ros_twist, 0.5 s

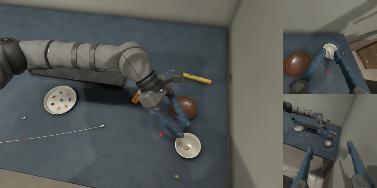R 479 -40 320, 27 87 -42, 93 -11 35, 124. L 560 274 86, 38 -67 -64, -75 -63 21, 30. Camera 399 74 707, 11 49 -87, 96 -28 -3

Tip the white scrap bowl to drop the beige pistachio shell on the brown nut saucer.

right_twist: {linear: {x: 0.000, y: 0.000, z: 0.000}, angular: {x: 0.00, y: 0.00, z: 0.00}}
right_gripper: {position: 0.124}
left_twist: {linear: {x: 0.046, y: -0.016, z: -0.045}, angular: {x: 0.00, y: 0.00, z: -0.16}}
left_gripper: {position: 0.030}
